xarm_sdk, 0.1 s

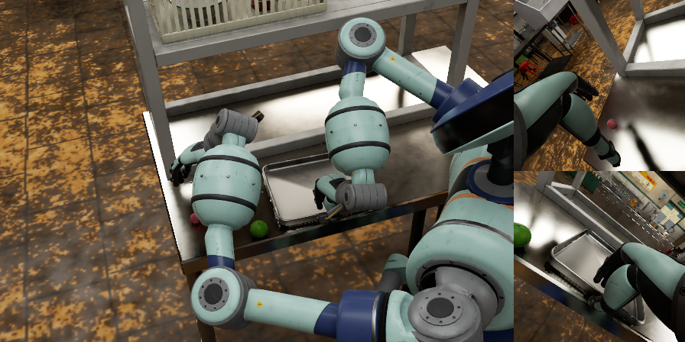R 376 -111 27, 15 -15 -98, 72 -66 22, 25, tips 15 27 124, 21 66 125, 4 67 125, -12 67 122. L 609 0 118, 0 0 -100, -100 0 0, 96, tips 15 12 123, 21 -106 124, 4 -106 125, -13 -107 122. Camera 22 736 960, 40 -64 -66, -88 -47 -7
right.set_servo_cartesian([375.6, -111.3, 26.6, 167.5, 0.5, 47.2])
right.set_gripper_position(217)
right.move_thumb(15.2, 26.7, 124.3)
right.move_index(20.9, 65.9, 125.5)
right.move_middle(4.0, 66.5, 125.2)
right.move_ring(-12.5, 66.7, 121.7)
left.set_servo_cartesian([608.5, 0.4, 118.2, 180.0, 0.0, -89.9])
left.set_gripper_position(850)
left.move_thumb(15.1, 12.0, 123.1)
left.move_index(21.1, -105.6, 124.2)
left.move_middle(4.0, -106.2, 125.3)
left.move_ring(-12.6, -106.9, 121.5)

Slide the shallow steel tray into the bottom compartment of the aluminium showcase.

right.set_servo_cartesian([375.8, -111.0, 21.0, 167.5, 0.4, 47.2])
right.set_gripper_position(131)
right.move_thumb(15.2, 28.7, 124.3)
right.move_index(21.0, 62.9, 125.5)
right.move_middle(4.0, 64.2, 124.4)
right.move_ring(-12.5, 64.7, 121.7)
left.set_servo_cartesian([608.5, 0.3, 118.4, 180.0, 0.0, -90.0])
